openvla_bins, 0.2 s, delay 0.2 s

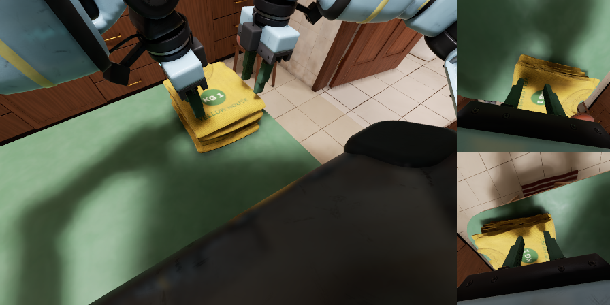R 53 -160 421, -14 56 81, 50 75 -43, 40. L -71 -100 382, 11 44 89, -50 -75 43, 40. Base. Head -30 58. Camera 395, 0 -53 -85

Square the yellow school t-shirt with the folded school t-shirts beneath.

142 130 109 137 118 132 186 133 135 107 142 125 129 186 128 128 128 128 128
